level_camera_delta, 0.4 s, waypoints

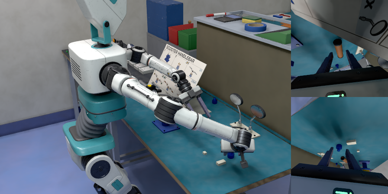R 341 873 1292, 6 70 71, -100 0 8, 52. L 262 869 1611, 45 74 -50, 87 -26 41, 55. Base. Camera 930, -2 41 91, 100 5 0

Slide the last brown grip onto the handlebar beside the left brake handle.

R500500500 L522539476500500500500 B500500500
